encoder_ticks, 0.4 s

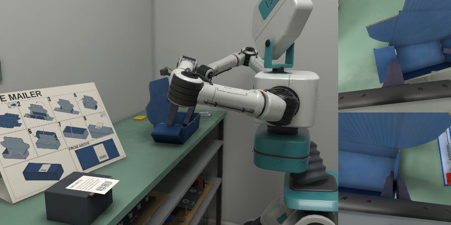R joints 128 46 -124 116 -86 66 62, 485 -205 890, 34 2 -94, 5 -100 0, 9. L joints 105 40 -85 115 -90 79 78, 466 76 951, 35 -25 -90, -3 -97 25, 0. Torso joints 242. Base. Camera 19 1238 1249, 35 -91 -20, -93 -36 -1
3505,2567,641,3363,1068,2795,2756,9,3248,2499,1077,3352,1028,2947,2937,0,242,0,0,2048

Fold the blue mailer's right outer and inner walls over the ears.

3479,2565,629,3360,1050,2773,2755,4,3237,2491,1063,3340,1027,2951,2928,0,240,0,0,2048
